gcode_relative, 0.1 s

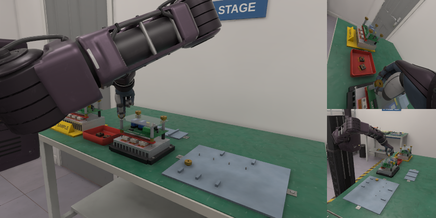R 441 47 125, 0 -1 -100, 72 70 -1, 13, tips 12 27 104, 21 52 105, 5 53 105, -8 33 50, -18 33 45. Base. Camera -59 -476 324, 80 55 -24, 57 -82 2

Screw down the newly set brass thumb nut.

G91 G1 X0.0 Y0.0 Z0.0 A-0.1 B0.1 C-11.8 S0.5
